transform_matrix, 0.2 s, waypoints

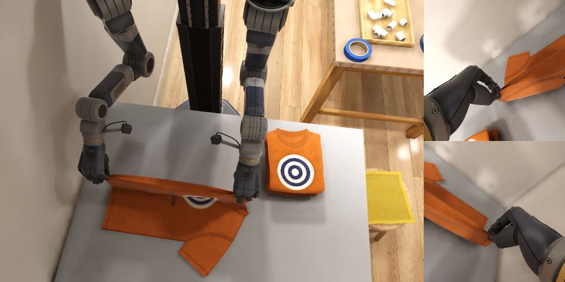R 481 -229 917, 15 0 -99, 99 0 15, 0, tips 15 36 125, 21 51 126, 4 51 126, -13 47 121, -28 49 109. L 481 203 917, 15 0 -99, -99 0 -15, 0, tips 16 -38 125, 22 -53 126, 9 -52 126, -12 -47 122, -28 -49 109. Base. Camera 717 161 1890, -38 -6 -92, -13 99 -1
right matrix: 0.000 0.989 0.146 0.481 1.000 0.000 0.003 -0.229 0.003 0.146 -0.989 0.917; gripper: 0.000; thumb: 0.015 0.036 0.125; index: 0.021 0.051 0.126; middle: 0.004 0.051 0.126; ring: -0.013 0.047 0.121; little: -0.028 0.049 0.109
left matrix: 0.001 -0.989 0.147 0.481 -1.000 -0.001 0.000 0.203 0.000 -0.147 -0.989 0.917; gripper: 0.000; thumb: 0.016 -0.038 0.125; index: 0.022 -0.053 0.126; middle: 0.009 -0.052 0.126; ring: -0.012 -0.047 0.122; little: -0.028 -0.049 0.109
base: 0.000 0.000 0.000

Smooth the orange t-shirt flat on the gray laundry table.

right matrix: 0.000 0.984 0.180 0.468 1.000 0.000 0.001 -0.230 0.001 0.180 -0.984 0.907; thumb: 0.022 0.082 0.097; index: 0.018 0.023 0.111; middle: 0.005 0.036 0.118; ring: -0.012 0.047 0.121
left matrix: 0.001 -0.983 0.181 0.470 -1.000 -0.002 -0.003 0.202 0.003 -0.181 -0.983 0.907; thumb: 0.022 -0.086 0.096; index: 0.018 -0.024 0.111; middle: 0.005 -0.039 0.117
